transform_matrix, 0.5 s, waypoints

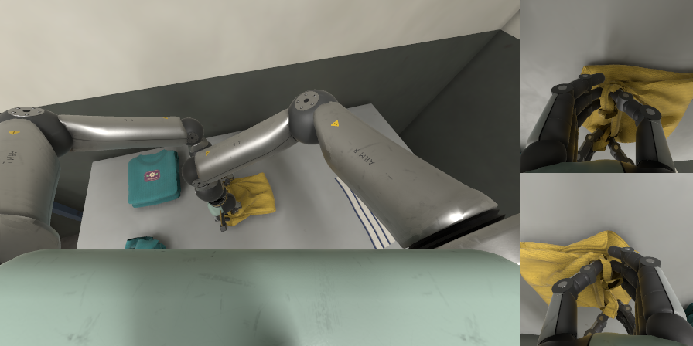R 347 118 851, 3 -9 -100, -26 96 -10, 8, tips 0 -14 146, 23 11 147, 0 11 146, -23 13 147. L 466 156 849, 2 -10 -100, 28 -96 10, 8, tips 0 15 145, 23 -11 147, 0 -11 146, -23 -12 147. Base. Head 0 60. Camera 122 2 1549, 49 0 -87, 0 -100 0
right matrix: -0.965 -0.262 0.029 0.347 -0.264 0.960 -0.092 0.118 -0.004 -0.096 -0.995 0.851; gripper: 0.008; thumb: 0.000 -0.014 0.146; index: 0.023 0.011 0.147; middle: 0.000 0.011 0.146; ring: -0.023 0.013 0.147
left matrix: 0.961 0.275 0.024 0.466 0.276 -0.956 -0.095 0.156 -0.003 0.098 -0.995 0.849; gripper: 0.008; thumb: 0.000 0.015 0.145; index: 0.023 -0.011 0.147; middle: 0.000 -0.011 0.146; ring: -0.023 -0.012 0.147
base: 0.000 0.000 0.000
head: 0.001 1.050

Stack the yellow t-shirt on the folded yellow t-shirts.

right matrix: -0.965 -0.262 0.018 0.345 -0.263 0.963 -0.055 0.127 -0.003 -0.058 -0.998 0.851; gripper: 0.017; thumb: 0.000 -0.018 0.145; index: 0.023 0.016 0.146; middle: 0.000 0.016 0.147; ring: -0.023 0.016 0.146
left matrix: 0.961 0.276 0.015 0.463 0.277 -0.959 -0.058 0.165 -0.002 0.060 -0.998 0.850; gripper: 0.017; thumb: 0.000 0.019 0.145; index: 0.023 -0.016 0.146; middle: 0.000 -0.016 0.146; ring: -0.023 -0.017 0.146
head: 0.002 1.047
